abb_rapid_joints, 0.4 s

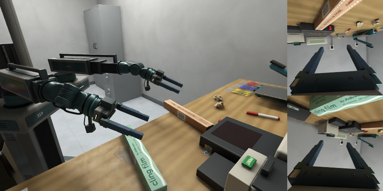R joints 26 11 2 44 -28 -48, 645 -372 1014, 94 -9 -34, 9 100 0, 80. L joints -15 48 91 4 -20 -4, 786 -35 1013, 90 -27 -35, 28 96 0, 80. Torso joints 607. Camera 699 -735 1264, -12 91 -39, 99 11 -3
T_ROB_R: MoveAbsJ [25.9,10.6,2.0,44.0,-28.3,-47.7], vmax, fine, tool0;
T_ROB_R: g_MoveTo 80.0;
T_ROB_L: MoveAbsJ [-15.2,48.0,91.3,3.6,-20.3,-3.9], vmax, fine, tool0;
T_ROB_L: g_MoveTo 79.9;
Set_torso [606.9];

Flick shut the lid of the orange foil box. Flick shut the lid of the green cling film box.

Stop;
